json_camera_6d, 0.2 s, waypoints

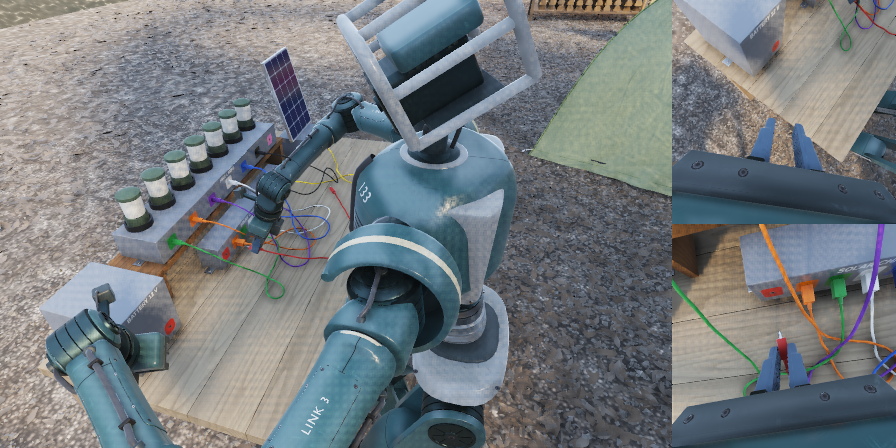R -208 59 1148, -31 69 65, 25 -60 76, 12. L -301 227 700, -3 42 91, 99 -11 8, 25. Base. Camera 813, -5 -79 -61
{"right": {"position": [-0.208, 0.059, 1.148], "rotation": [-0.916, -0.401, -0.010, 0.254, -0.599, 0.759], "gripper": 0.012}, "left": {"position": [-0.301, 0.227, 0.700], "rotation": [-0.132, -0.900, 0.415, 0.991, -0.108, 0.082], "gripper": 0.025}, "base": [0.000, 0.000, 0.000]}

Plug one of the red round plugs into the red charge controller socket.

{"right": {"position": [-0.231, 0.078, 1.166], "rotation": [-0.912, -0.410, -0.003, 0.265, -0.596, 0.758], "gripper": 0.000}, "left": {"position": [-0.302, 0.227, 0.700], "rotation": [-0.138, -0.898, 0.419, 0.990, -0.113, 0.083], "gripper": 0.025}, "base": [0.000, -0.001, 0.000]}
